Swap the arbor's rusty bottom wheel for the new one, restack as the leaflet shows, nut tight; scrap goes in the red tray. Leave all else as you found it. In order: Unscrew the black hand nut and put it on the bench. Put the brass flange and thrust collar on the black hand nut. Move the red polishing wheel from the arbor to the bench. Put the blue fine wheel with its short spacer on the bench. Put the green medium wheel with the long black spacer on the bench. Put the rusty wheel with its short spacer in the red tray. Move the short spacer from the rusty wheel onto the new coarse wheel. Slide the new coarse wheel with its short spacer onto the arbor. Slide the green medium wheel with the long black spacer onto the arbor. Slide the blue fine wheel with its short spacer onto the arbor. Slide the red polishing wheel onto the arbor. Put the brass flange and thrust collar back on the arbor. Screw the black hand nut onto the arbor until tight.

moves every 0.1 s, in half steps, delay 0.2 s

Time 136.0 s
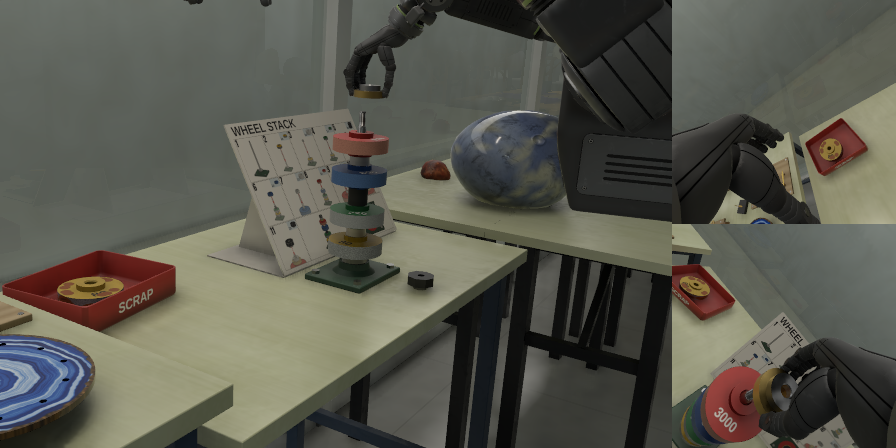C516 R515531580501600500406501535046t513513605i518571606m503571606r490564602l477566592e610502580 L465495504500600500595500470081t513510603i518411604m503410605r489410602l476412586e511452424

hold
Rt501530491r500496499
hold
hold
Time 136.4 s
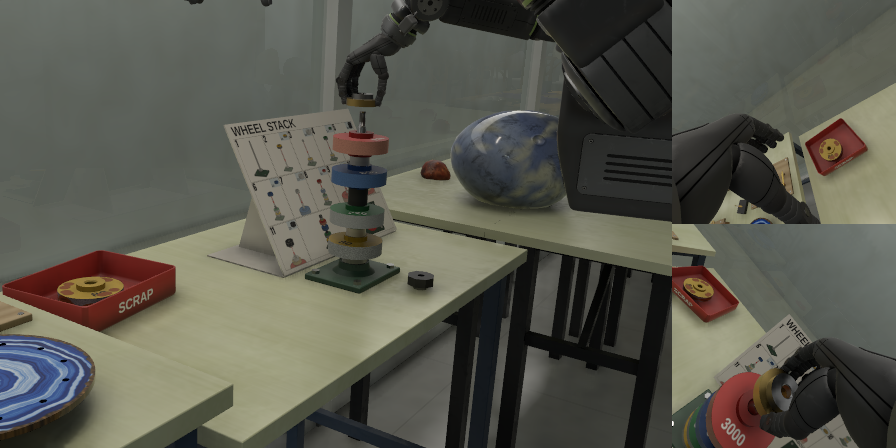C516 R512534579501600500406501534046t512513605i518571606m503571606r490564602l477566592e609501580 L465495504500600500595500470081t513510603i518411604m503410605r489410602l476412586e511452424

hold
R501502498502502501500
R501508498
R501518498
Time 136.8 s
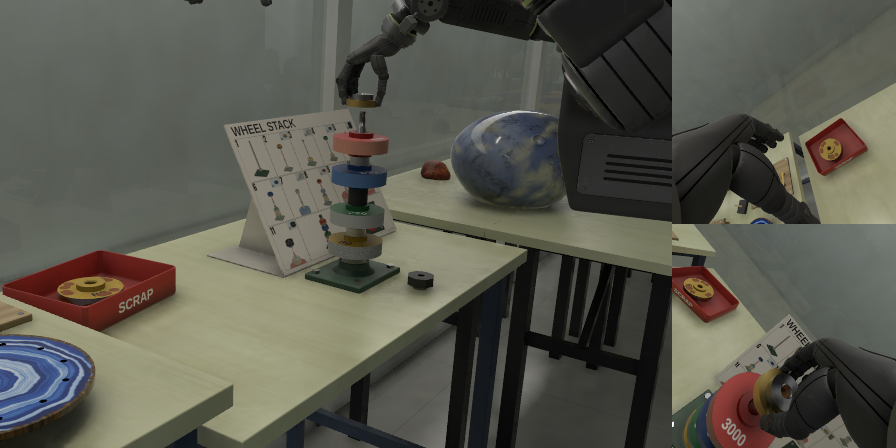C516 R512534579500600500406501534046t512513605i518571606m503571606r489563601l477566592e609501580 L465495504500600500595500470081t513510603i518411604m503410605r489410602l476412586e511452424

R504524498
R504526498
R502526497
R502524497
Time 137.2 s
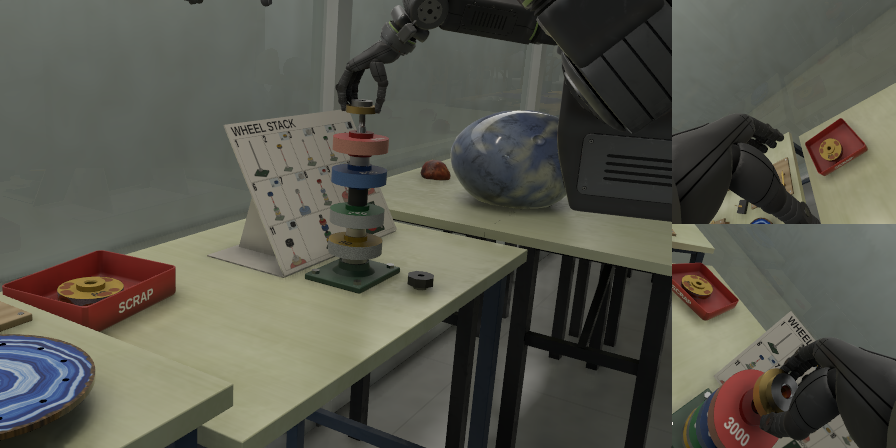C516 R512537579500600500406500535046t512513604i518571606m503571606r489563601l477566592e609501580 L465495504500600500595500470081t513510603i518411604m503410605r489410602l476412586e511452424

R504524498
R504520498
R504518498
R502518497
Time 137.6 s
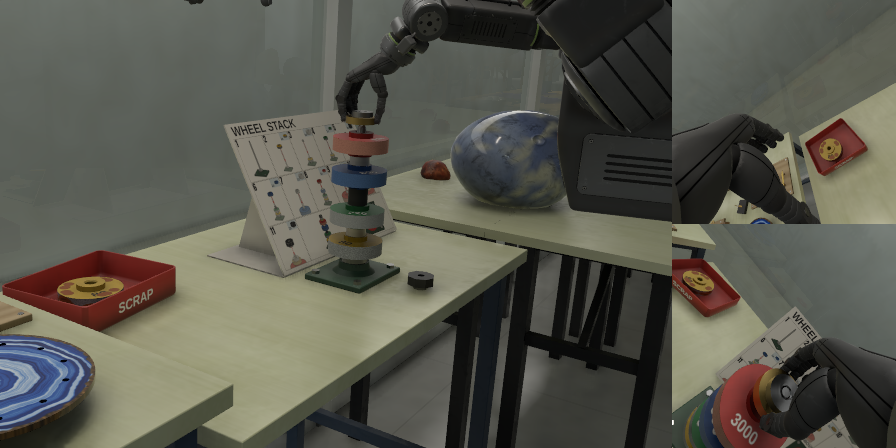C516 R513542579500600500406500535046t512513604i518571606m503571606r489563601l477566592e609503580 L465495504500600500595500470081t513510603i518411604m503410605r489410602l476412586e511452424

R502516497t502530491i499483498m501485496r501499500
hold
R501504498
hold
